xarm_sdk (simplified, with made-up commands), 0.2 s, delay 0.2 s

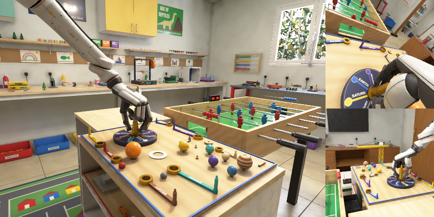R 660 56 842, -1 0 -100, 77 -63 -1, 33, tips 21 40 176, 34 94 178, 9 94 178, -14 57 94, -30 55 85. Base. Camera 292 -677 1101, 56 80 -21, 82 -57 2
arm.set_servo_cartesian([660.3, 55.5, 842.3, -179.6, 0.6, 50.6])
arm.set_gripper_position(205)
arm.move_thumb(21.1, 39.5, 176.4)
arm.move_index(33.7, 93.6, 178.4)
arm.move_middle(8.9, 93.9, 178.2)
arm.move_ring(-13.7, 57.1, 93.7)
arm.move_little(-30.4, 55.4, 84.7)
base.move(0.0, 0.0, 0.0)

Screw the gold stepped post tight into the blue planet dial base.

arm.set_servo_cartesian([658.5, 55.4, 843.5, -180.1, -0.2, 70.9])
arm.set_gripper_position(207)
arm.move_thumb(21.3, 39.8, 176.4)
arm.move_index(33.6, 93.5, 178.4)
arm.move_middle(8.9, 94.3, 178.2)
arm.move_ring(-13.7, 57.2, 93.9)
arm.move_little(-29.6, 55.1, 84.5)
base.move(0.1, -0.1, 0.0)
